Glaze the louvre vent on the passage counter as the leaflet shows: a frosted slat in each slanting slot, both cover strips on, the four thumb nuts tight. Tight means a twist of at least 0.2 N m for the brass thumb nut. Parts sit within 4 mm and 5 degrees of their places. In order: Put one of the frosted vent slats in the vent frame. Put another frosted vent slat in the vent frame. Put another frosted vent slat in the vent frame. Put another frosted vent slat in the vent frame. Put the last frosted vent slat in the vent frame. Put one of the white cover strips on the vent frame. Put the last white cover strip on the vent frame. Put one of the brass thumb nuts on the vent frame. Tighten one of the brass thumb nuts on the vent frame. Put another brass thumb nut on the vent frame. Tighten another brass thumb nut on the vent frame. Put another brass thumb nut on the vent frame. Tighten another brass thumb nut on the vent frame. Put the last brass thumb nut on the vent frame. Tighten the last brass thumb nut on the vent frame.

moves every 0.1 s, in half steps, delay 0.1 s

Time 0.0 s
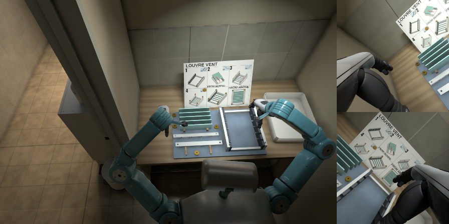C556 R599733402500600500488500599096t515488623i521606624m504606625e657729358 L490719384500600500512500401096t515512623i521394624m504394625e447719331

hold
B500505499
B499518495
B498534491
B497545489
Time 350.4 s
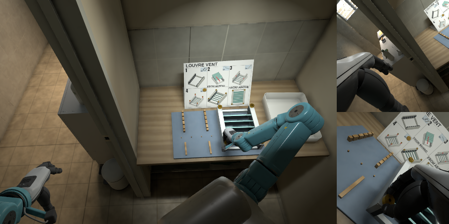C556 R570780391499600500499500600019t514529624i521564625m504563624e615674358 L419654291500600500518500402096t515512623i521394624m504394625e414667231

R502502501498598499500t500499500i500501500m500501500
R501502498498558499500m500502500
hold
hold
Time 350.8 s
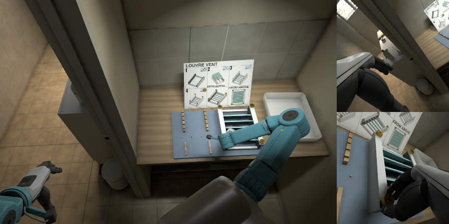C556 R571780391500600500560500580022t515528624i521566625m504564624e616691363 L419654291500600500518500402096t515512623i521394624m504394625e414667231

hold
R499500502
hold
R498500503i499498499
hold
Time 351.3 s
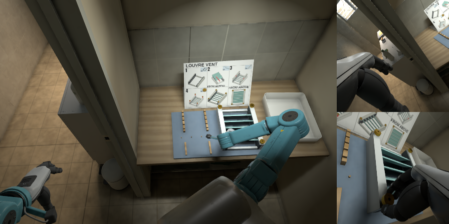C556 R571780391500600500560500580023t514528624i521566625m504565624e616692363 L419654291500600500518500402096t515512623i521394624m504394625e414667231

hold
hold
R498500503502456501500t501499499i500501500m500502500
R498500503502410501500
R500498500502390501500i500502500
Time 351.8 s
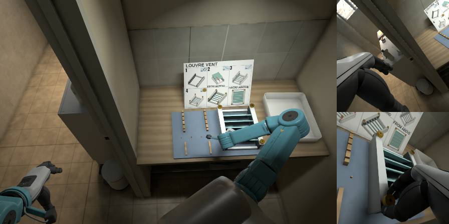C556 R570780392500600501542500591025t514526624i520565624m504566624e615683361 L419654291500600500518500402096t515512623i521394624m504394625e414667231

R500498497500388500500
R501500498500386500500
R501500498500388500500
R504500498500394500500t499502500
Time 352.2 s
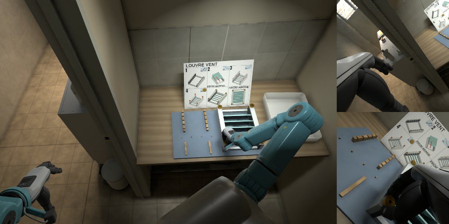C556 R570780391499600501463499593027t516525623i520566624m504567624e617671355 L419654291500600500518500402096t515512623i521394624m504394625e414667231

R506500499500402500500t499499501i501503501m500501501
R506502499500402497500m500502501
R503502500500398497500t500503500i501500500m500500501e539568483
R500500500500442500500t501508498i500495499m500497499
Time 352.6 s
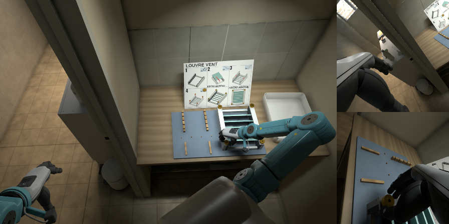C556 R570780391500600501414500552029t515524624i521569625m504568625e625677348 L419654291500600500518500402096t515512623i521394624m504394625e414667231

R497500500499524502500t501511498i499492499m500496499
R498500499499582502500t500498501i500497501m500497500
R496498499499602502500t500499501i500502501m500501501
R496498502500606500500t502504499i500500499m501500500
